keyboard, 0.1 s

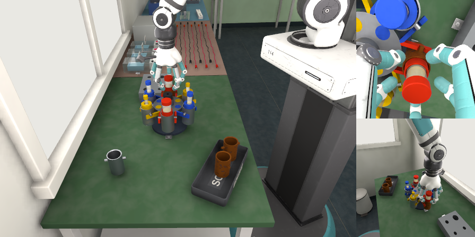R -49 475 889, 1 100 0, 60 -1 80, 58, tips 0 -37 147, 35 -12 146, 22 30 147, -22 30 146, -35 -11 147. Base. Camera 615, -2 59 81, 100 3 0

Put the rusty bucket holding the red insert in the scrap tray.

> a1 f7 x7 thumb 0 3 0 index -4 1 0 middle -2 -2 0 ring 2 -2 0 little 3 1 0
